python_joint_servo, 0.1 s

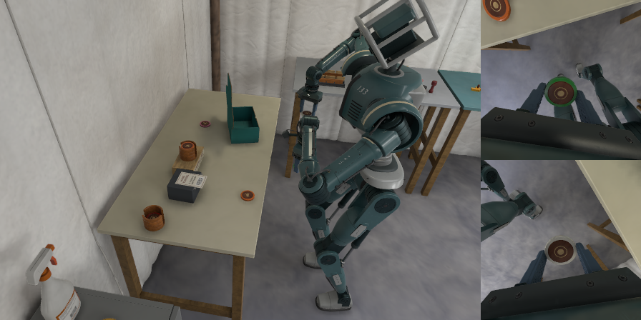R joints 54 105 -83 139 74 -64 -20, 224 -381 129, 0 1 -100, 85 -53 0, 58. L joints 55 28 -79 128 60 -102 60, 286 58 121, 2 -2 -100, -55 -84 1, 58. Torso joints 455. Base. Camera 483 1174 1011, 4 -78 -62, -100 -7 3
right.servo_j([0.936, 1.839, -1.451, 2.429, 1.289, -1.123, -0.345])
right.gripper.move(0.058)
left.servo_j([0.952, 0.487, -1.372, 2.230, 1.049, -1.784, 1.041])
left.gripper.move(0.058)
torso.move(0.455)
base.move(0.000, 0.000, 0.000)

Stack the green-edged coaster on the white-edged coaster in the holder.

right.servo_j([0.937, 1.831, -1.449, 2.422, 1.294, -1.128, -0.346])
right.gripper.move(0.054)
left.servo_j([0.953, 0.487, -1.370, 2.222, 1.053, -1.782, 1.035])
left.gripper.move(0.054)
base.move(-0.019, 0.004, 0.006)
